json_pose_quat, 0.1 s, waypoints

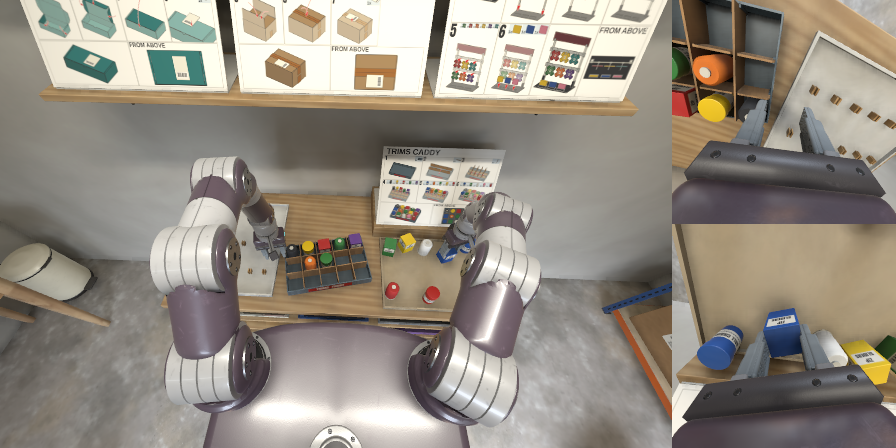R 509 -403 891, 0 1 -100, -34 94 1, 43. L 444 233 936, -2 0 -100, -22 98 1, 48. Base. Camera 16 2 1757, 57 2 -82, 4 -100 0
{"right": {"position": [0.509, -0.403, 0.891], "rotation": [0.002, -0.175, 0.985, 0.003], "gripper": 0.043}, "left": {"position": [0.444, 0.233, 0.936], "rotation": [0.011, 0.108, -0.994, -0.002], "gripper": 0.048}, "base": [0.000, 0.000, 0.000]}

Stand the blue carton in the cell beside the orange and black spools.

{"right": {"position": [0.509, -0.402, 0.891], "rotation": [0.000, -0.171, 0.985, 0.001], "gripper": 0.032}, "left": {"rotation": [0.010, 0.108, -0.994, -0.001]}, "base": [0.000, 0.001, 0.000]}
